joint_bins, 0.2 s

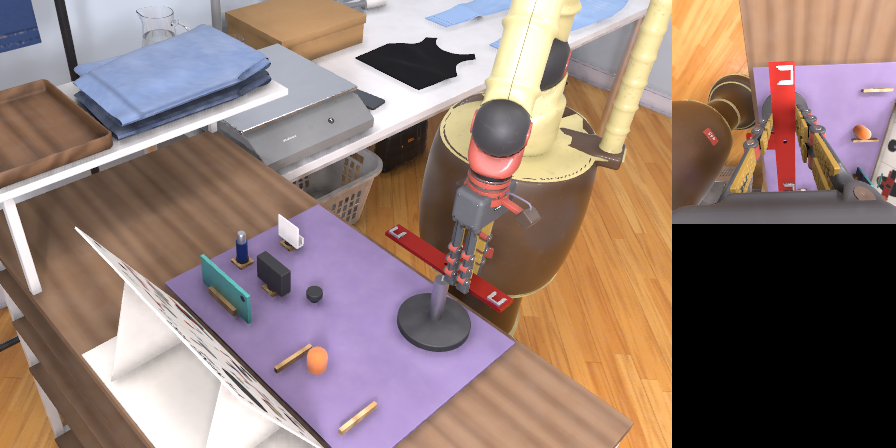R joints -3 1 35 107 0 38 115, 484 22 990, 0 0 -100, 93 -37 0, 35. Torso joints 259. Camera 1341 134 1741, -72 -30 -62, -42 91 5

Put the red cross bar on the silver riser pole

128 130 130 127 126 124 130 49 128
